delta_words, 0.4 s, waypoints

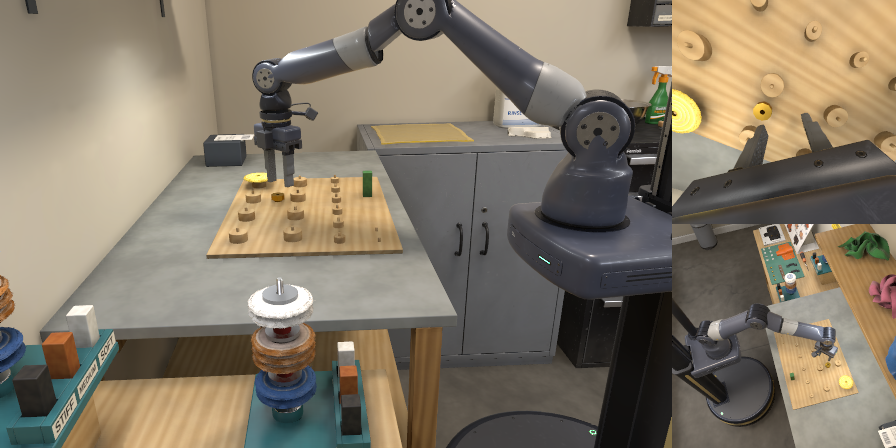R -132 330 1158, 1 100 1, 70 0 -71, 50. Base. Camera 1302, -1 36 93, 100 2 0

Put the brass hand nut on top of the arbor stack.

R left 14 down 13 away 38 cw 2 tipleft 1 B500500500
